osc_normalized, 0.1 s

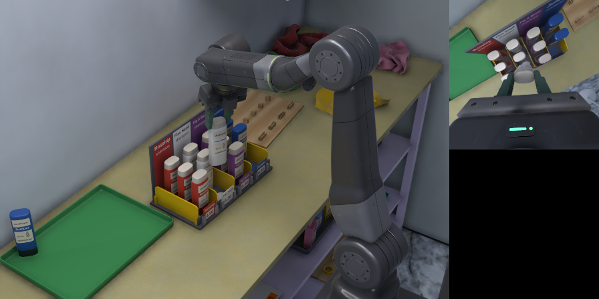R 553 -153 261, 23 -11 -97, -43 -90 0, 42. Base. Camera -276 1054 1212, 45 -68 -58, -83 -56 0

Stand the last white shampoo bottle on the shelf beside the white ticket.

[-0.003, -0.008, -0.102, -0.004, 0.004, 0.117, 0.30, 0.000, 0.000, 0.000]
